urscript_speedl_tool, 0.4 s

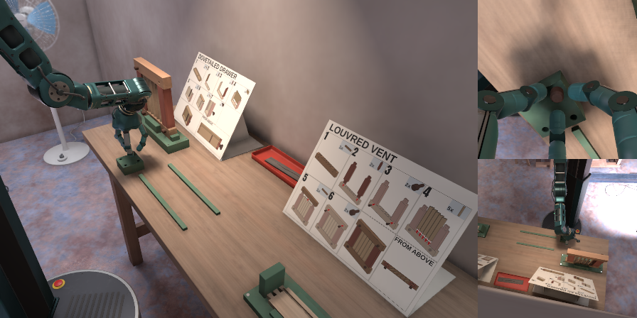R -379 682 1113, 0 100 -1, 91 0 -42, 28, tips 0 -22 152, 19 11 152, -20 11 152. Base. Camera 737, 0 55 84, 100 1 0

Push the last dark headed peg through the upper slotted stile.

speedl(in_tool([0.000, 0.000, 0.015, 0.00, 0.00, 0.00]), a=5)
rq_move(208)
set_thumb([0.000, 0.006, 0.000])
set_index([0.000, 0.000, 0.000])
set_middle([0.000, 0.000, 0.000])
set_base([0.000, 0.000, 0.000])
